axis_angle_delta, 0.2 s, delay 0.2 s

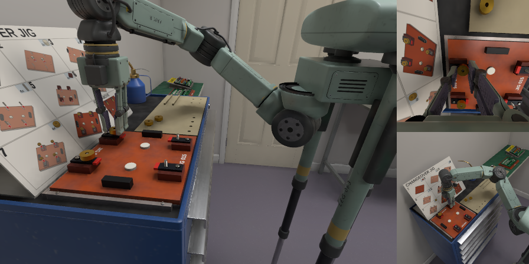R 689 162 66, 0 0 -100, -100 -4 0, 23. Base. Camera 448 582 260, 9 -90 -43, -99 -11 3

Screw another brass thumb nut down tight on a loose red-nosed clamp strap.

position: 0.0 0.0 0.0; rotation: 0.00 0.00 1.00 13.0; gripper: 3.8
base: 0.0 0.0 0.0
